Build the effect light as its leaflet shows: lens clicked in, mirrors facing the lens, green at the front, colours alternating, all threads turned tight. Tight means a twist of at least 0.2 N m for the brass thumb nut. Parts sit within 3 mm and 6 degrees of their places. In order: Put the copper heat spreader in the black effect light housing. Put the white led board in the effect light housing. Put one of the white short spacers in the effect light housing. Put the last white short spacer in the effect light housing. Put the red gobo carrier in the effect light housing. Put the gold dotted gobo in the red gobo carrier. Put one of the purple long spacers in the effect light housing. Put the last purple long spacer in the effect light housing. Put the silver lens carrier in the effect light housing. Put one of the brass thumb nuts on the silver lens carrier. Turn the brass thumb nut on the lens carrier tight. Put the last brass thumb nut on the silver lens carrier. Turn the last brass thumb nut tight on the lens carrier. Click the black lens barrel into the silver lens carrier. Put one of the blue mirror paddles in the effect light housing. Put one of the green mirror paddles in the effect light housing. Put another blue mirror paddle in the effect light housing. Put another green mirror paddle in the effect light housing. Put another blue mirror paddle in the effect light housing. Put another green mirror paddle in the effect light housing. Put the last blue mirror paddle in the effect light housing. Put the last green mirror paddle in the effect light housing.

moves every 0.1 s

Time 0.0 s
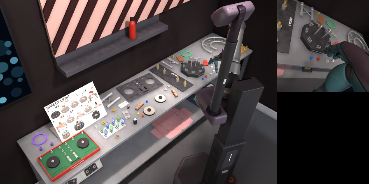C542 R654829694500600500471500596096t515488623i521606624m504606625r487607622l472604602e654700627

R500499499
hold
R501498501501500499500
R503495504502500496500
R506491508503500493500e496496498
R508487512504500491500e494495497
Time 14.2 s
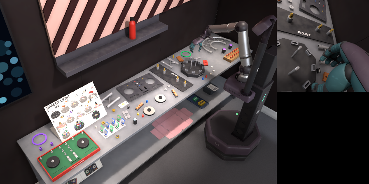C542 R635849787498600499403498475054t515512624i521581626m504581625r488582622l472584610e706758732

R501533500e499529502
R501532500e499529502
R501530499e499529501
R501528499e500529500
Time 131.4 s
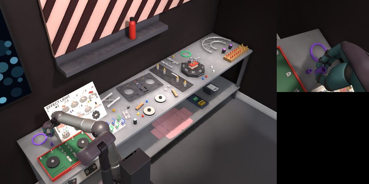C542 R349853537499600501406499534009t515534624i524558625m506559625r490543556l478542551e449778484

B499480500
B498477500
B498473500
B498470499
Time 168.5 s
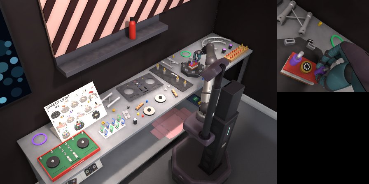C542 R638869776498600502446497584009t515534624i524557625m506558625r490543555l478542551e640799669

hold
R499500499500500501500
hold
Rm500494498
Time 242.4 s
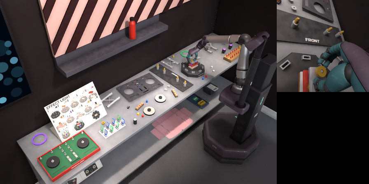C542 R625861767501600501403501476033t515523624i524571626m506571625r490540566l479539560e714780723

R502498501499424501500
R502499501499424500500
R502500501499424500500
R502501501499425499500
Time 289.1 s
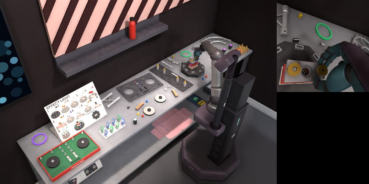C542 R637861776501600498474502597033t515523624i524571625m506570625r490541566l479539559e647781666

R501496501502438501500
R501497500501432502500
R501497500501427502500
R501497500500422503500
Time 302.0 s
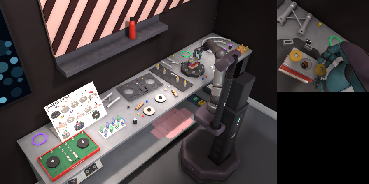C542 R639862777502600499437502578033t515523624i524573625m504569625r490541566l478539559e658784673

R495497498500422503500m502502500
R500497498500421502500i500496500m502502500
R503499499500422502500i500499500m501501500
R504500499500426502500
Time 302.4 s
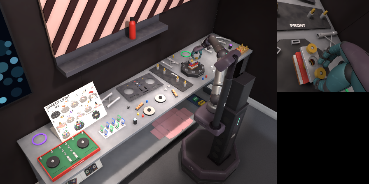C542 R636861776501600501400501504033t515523624i524570625m507571625r490541566l479539559e667798691

R504500498499446501500
hold
hold
R501500498
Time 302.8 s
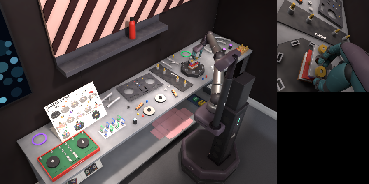C542 R637861776500600500409500459033t515523624i524570625m507571625r490541566l478539559e666811703

hold
hold
Rt500505500i500495500m500494500
Rt500512500i500489500m500488500
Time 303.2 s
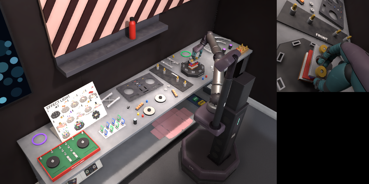C542 R637861776500600500409500458031t515524624i524569625m507570625r490541566l478539559e666811704

Ri500489500
R500499499t500504499i499499500m499499499
Rt501511496i499499498m499497497r500500498l500501498
R500500499500503500500t502519493i498495497m499493496r500500497l501500497
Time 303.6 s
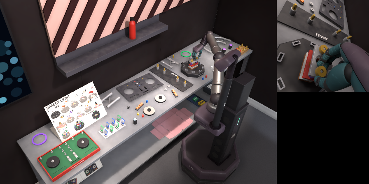C542 R638861776500600500409500459020t515529624i524564625m506564625r490541565l478539559e666812704

R499499499500521500500t502519493i499493497m500492496l501501497
R499498499500542500500t502519494i499491498m500491497r500500497l501501498
R499498498501559500500t501519494r500500497l501501498
R499498498501567500500l500500498
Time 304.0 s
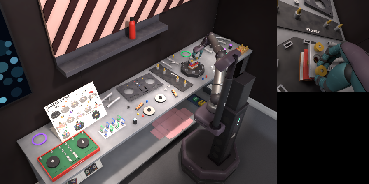C542 R638861776501600499400501491018t516530624i524562625m506563625r490541561l479540555e668802696

R500499499501571500500r500500497l500500498
R500499499501572500500l500500498
R501499499501572500500
R501499499502571500500t502521493i499494498r500501498l500501498
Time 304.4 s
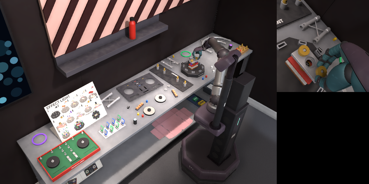C542 R637861776501600498422502562017t514530624i524561625m507563625r490540559l479540553e663787678

R501498499502567500500
R501499499502563500500
R501499499502560500500t504519494r499501499l500501499
R501499500501558500500
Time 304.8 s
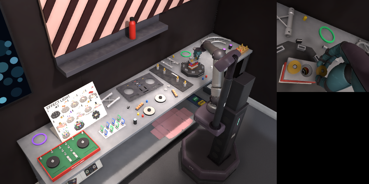C542 R637861776500600499480501598017t514531624i524562625m507564625r490542557l478541551e649781667

R501499500501559500500e438507492
R501499500501562499500i498492497m499489496r500501499
R501498499501566498500
R502498499500570497500
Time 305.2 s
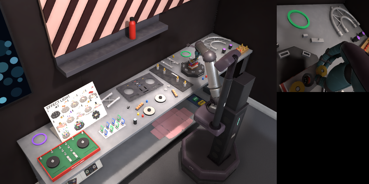C542 R637861776498600499544502590017t515531624i524562625m506564625r490543556l478542551e630784666

R502498499500572497500
R502498499500573497500
R501498499500573498500
R501498498500572498500t500519494m500492497
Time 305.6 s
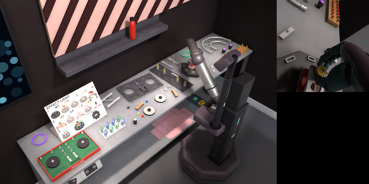C542 R637861777499600500594501534017t516530624i523562625m506563625r490543556l478542551e613798676

R501498498499568499500
R501498497499550499500
R501498497498530499500
hold
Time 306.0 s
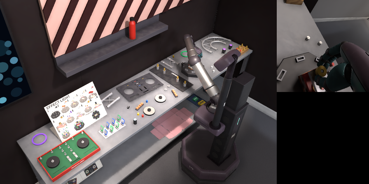C542 R637861777500600501597500475017t515530624i523562624m506563625r490543556l478542551e613812692

hold
hold
hold
Rt501515495i499495498m500494497
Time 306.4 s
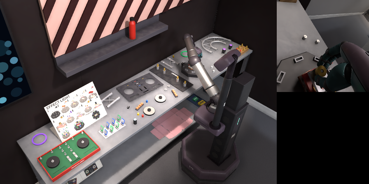C542 R637861777500600500596500470018t515530624i523562624m507563625r490543556l478542551e614814693

Rt500505499i500498500m500498499
Rt500499500i500501500m500501500
R501498498500496500500t500497500i500503500m500503500
R500499499500476500500t500496500i500505500m500505500
R500499499500453500500t500495499i500507500m500507500r500500503l500498504
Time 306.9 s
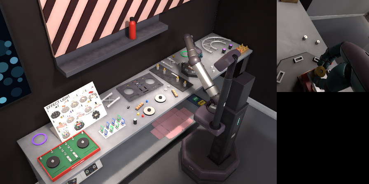C542 R638861777500600500597500476025t515526624i524565625m507566625r490543556l478542551e613812692

R499499498500434500500t500496500r500499504l500499503
R500499498500424500500t500498500r500498507l501498506
R499500498500420499500r500499504l500499503
R499501498501420499500t500501500i500500501r500501503l500500503
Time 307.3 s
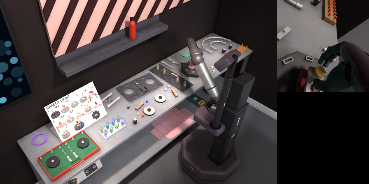C542 R638861776499600499588502547034t515522624i524570625m507571625r490541562l478540556e615795674

R498500498501425499500i500500501r500500502l500500502
R499500498502430499500r500500502
R499498499502435500500
R500497499502439500500r500499501l501500501
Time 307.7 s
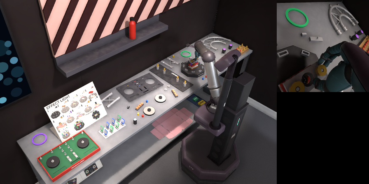C542 R637862776499600498530502595033t516523624i524571626m507571625r490541564l478539558e634783665

R500497500502441500500r500499501
R499498499502441500500r500499501
R500498500502440501500i500498499l500500501
R501497500502438501500r500500501
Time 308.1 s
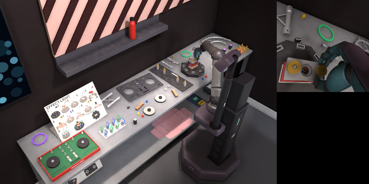C542 R638862776502600498468502595033t515523624i524571626m506571625r490540566l479539559e651781668

R499497500501432502500
R497497499501427502500i500499500
R495497497500422503500
R499497497500420502500i500496500m501501501
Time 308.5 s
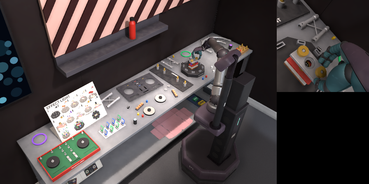C542 R637861776502600500412502547034t515523624i524572625m506571625r490540566l479539560e664789681

R503499499500420502500
R504500499499424502500i501500500
R504500499499444501500i500501500
R503500498
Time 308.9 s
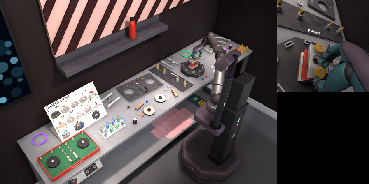C542 R637861777500600501405500469033t515523624i524570625m507571626r490540566l479539560e667807700

R503500497499486500500
R501500498
hold
hold
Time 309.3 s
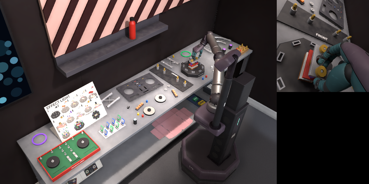C542 R638861776499600500409500458033t515523624i524570625m507571626r490540566l479539560e666812704

hold
Rt500505500i500494500m500493500
Rt500511500i500488500m500488500
Rt500511500m500492499
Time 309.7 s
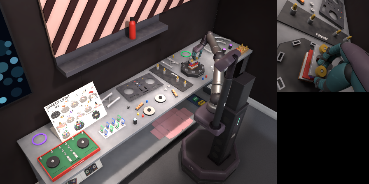C542 R638861776500600500409500458023t515527624i524565626m507565626r490540566l479539560e666812704

Rt500501500i500494500m500494499
Rt500504498i499498499m499496498
R500499499500504500500t501513496i499495498m499492497r500500497l500500498
R500499499500522500500t502521493i498491496m499490495
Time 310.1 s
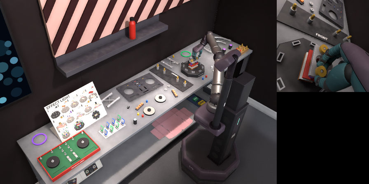C542 R637861776500600500408500460018t515529624i524561625m506562626r490540565l479540559e666812704

R500499499500542500500t502522493i498490496m499489495r500500497l501500497
R500498499500559500500r500500497
R500498499501567500500t501521493m500489496r500500497l501501498
R500498499501570500500r500500497l500500498
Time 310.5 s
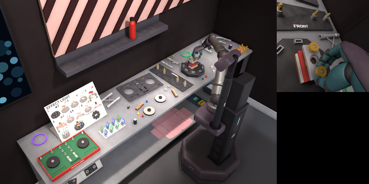C542 R637861776500600499402500519017t516529624i523561625m506562625r490540561l479540556e669797691

R501498499501571500500i499491497r500500497l500500498
R501499499501572500500
R501499499501571500500r500501497l500501498
R502499498501568500500
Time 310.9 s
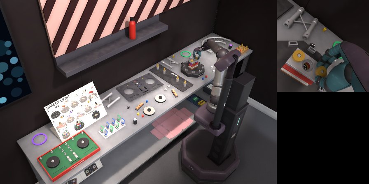C542 R637861776500600499443501582017t514529624i524560625m507562626r490541558l479540553e660784674

R501499498501563500500
R501499498501560500500r499501499l500501498
R501499499501558499500e442501485
R501499499501558499500
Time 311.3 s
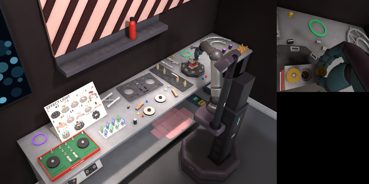C542 R637861776499600499504501600017t514530624i524561625m507563626r490542557l478542551e645781666

R501499499500561498500t504520493r500501499
R501499499500566498500
R501498499500570498500i498490497m498487495r500501499
R501498499500572497500
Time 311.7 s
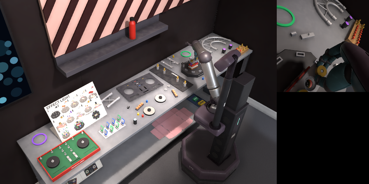C542 R637862777498600500568502574017t516530624i524561625m506562626r490543556l478542551e626787667

R501498498500572497500
R500498498500572498500
R500498498500572499500
R500498498499568499500
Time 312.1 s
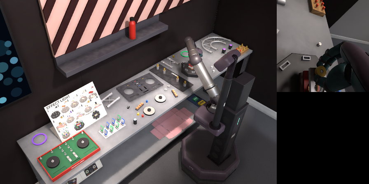C542 R638861777499600501600501505016t517530624i524561625m505561626r490543556l478542551e612802680

R500499498499550499500t500521493
hold
R500498498499512500500
hold
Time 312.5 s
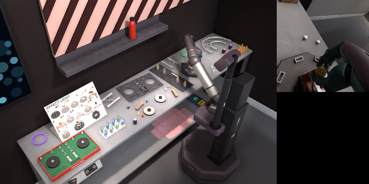C542 R638861777500600501596500471016t516529624i524561625m505561626r490543556l478542551e614813692

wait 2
Rt499516495i499493498m500492497
Rt500506499i500498499m500497499
Rt500499500i500501500m500501500
R500499498500496500500t500497500i500503500m500503500
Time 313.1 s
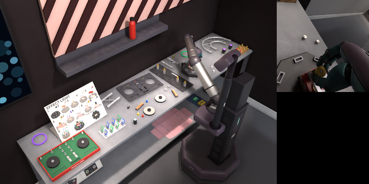C542 R638861776500600500596500471020t516527625i524562625m505563626r490543556l478542551e614813693

R500499499500476500500t500496500i500505500m500505500
R500499499500453500500t499493500i500510500m500509500r500500503l500498504
R500499499500434500500i500507500m501507500r500499504l500499503
R499499498500424500500t499498500m501504499r500498507l501498506
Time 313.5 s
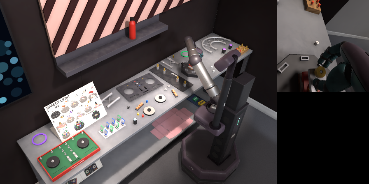C542 R638861777499600500599501517035t516521625i524571625m506571626r490542559l478540554e612804683

R499500498500420500500t499501500r500499504l501499504
R498501498500420499500r500501503l500500503
R498500498501425499500r500500502l500500502
R498500498502430500500r500500502
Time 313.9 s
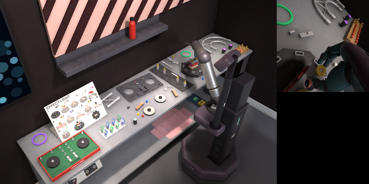C542 R638862776499600498554502584034t515522625i524571625m506571625r490541564l478539558e624788668

R499498499502435500500
R500498499502438500500r500499501l501500501
R500498500503441500500r500499501
R500498500503441500500i499499500
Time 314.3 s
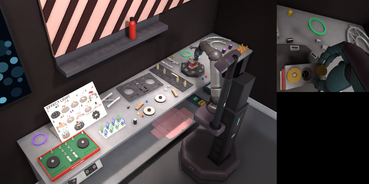C542 R637862776500600498491502600033t516523624i524571625m506571625r490540565l479539559e644781666

R501498500502440501500r500500501
R501497500502438501500
R499497499501433502500i500499500
R497497499501427502500m501499500
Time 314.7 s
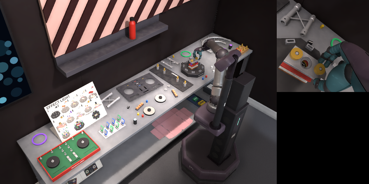C542 R639862777502600499432502573034t515523625i523573626m504570625r490540566l479539559e659784673

R495498497500422503500
R496498497500419503500
R503498498500421502500i501495499
R504499499500425502500i500498500
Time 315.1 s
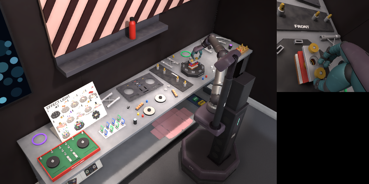C542 R637861776501600501400501496033t515522625i524570625m506570625r490540566l479539560e668798691

R504500499499444501500
R503501498499467500500i500501500
hold
hold
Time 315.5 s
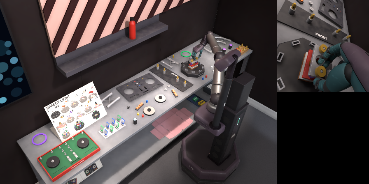C542 R638861776500600500409500459033t515522625i524571625m506570625r490540566l479539560e667811703

hold
hold
Rt500505500i500495500m500496500
Rt500513500i500488500m500488500
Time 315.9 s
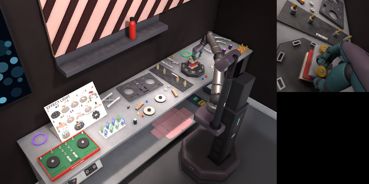C542 R638861776500600500409500458028t515525625i524568625m506568625r490540566l479539560e667812704

R500499499t500507500i500493500m500494500
Rt501507498i499497499m500497499r500500499l500500499
Rt501514495i499497498m500495497r500500497l500500498
R500499499500503500500t502521493i499493497m499491496l500500497
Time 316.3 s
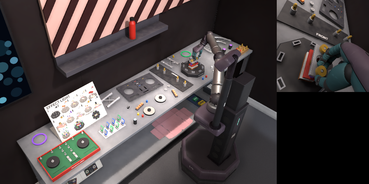C542 R638861776500600500409500458018t515531624i523563625m506564625r490540564l479539558e667812704

R499498499500521500500r500500497
R499498499500542500500t501520493i499492497m499490496r500500497l501501497
R499498499501559500500i498492498m500490496r500500497
R499498499501567500500r500500497l501501498e495441440
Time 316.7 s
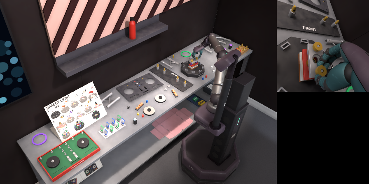C542 R638861776501600499400501500017t516531624i524562625m506563625r490540561l479540555e669802695

R499498499501570501500t500513496i499495499m500494498r500500497l500500498
R500499499501572501500t500516495m500493498l500500498
R501499499501572500500t500519494i499495498m500493497r500501497l500500498
R501499499501571500500t501522493i499494498m500492497l500501498
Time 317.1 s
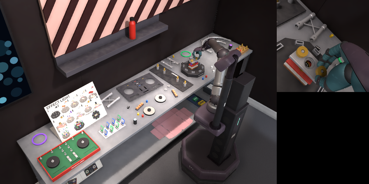C542 R637862776500600498428501569017t514530624i523561624m506563625r490541557l479540552e663787678

R501498499502567500500t502521493m499491496
R501499499502563500500r499501499
R501499499502560500500i499493498l500501499
R501499500501558500500
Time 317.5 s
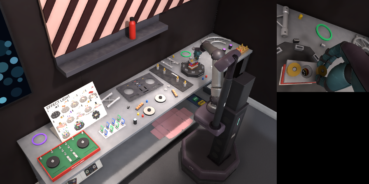C542 R637862776499600499488501599016t514532624i524562625m506564625r490542556l478542551e649781667

R501499500501558499500t502519494m500489496r500502499
R501498500501562499500
R501498500500566498500
R502498499500570498500
